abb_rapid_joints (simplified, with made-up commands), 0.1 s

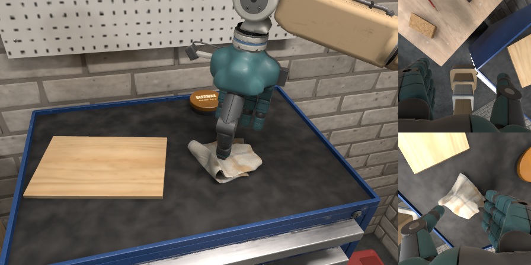R joints 9 62 97 66 -99 90, 433 -520 1043, 3 6 -100, 18 -98 -5, 98, tips 0 -64 180, 43 60 184, 14 60 184, -14 60 184, -43 60 184. L joints 74 -7 41 10 -108 117, 654 -26 1133, 0 0 -100, 0 -100 0, 156, tips 0 97 180, 43 -93 183, 14 -93 183, -14 -93 183, -43 -93 183. Torso joints 674. Camera 230 3 1456, 38 -70 -61, -86 -50 4
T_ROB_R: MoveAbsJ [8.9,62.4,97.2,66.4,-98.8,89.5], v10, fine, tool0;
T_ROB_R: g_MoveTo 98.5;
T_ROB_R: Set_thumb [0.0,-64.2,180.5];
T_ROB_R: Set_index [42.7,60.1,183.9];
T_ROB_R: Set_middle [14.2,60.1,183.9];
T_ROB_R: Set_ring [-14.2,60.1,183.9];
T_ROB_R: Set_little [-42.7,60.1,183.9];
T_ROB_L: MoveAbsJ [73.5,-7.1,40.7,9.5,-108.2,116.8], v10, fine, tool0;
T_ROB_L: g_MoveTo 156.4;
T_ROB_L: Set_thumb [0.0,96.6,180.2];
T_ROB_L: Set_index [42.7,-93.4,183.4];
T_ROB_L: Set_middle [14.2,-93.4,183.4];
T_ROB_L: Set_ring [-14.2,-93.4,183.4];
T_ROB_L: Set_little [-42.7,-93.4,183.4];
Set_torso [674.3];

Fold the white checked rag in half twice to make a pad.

T_ROB_R: MoveAbsJ [7.1,65.0,96.4,70.6,-95.5,63.4], v200, fine, tool0;
T_ROB_R: g_MoveTo 77.7;
T_ROB_R: Set_thumb [0.0,-52.2,180.5];
T_ROB_R: Set_index [42.7,49.1,183.9];
T_ROB_R: Set_middle [14.2,49.1,183.9];
T_ROB_R: Set_ring [-14.2,49.1,183.9];
T_ROB_R: Set_little [-42.7,49.1,183.9];
T_ROB_L: MoveAbsJ [73.5,-7.0,40.5,9.6,-108.1,116.7], v10, fine, tool0;
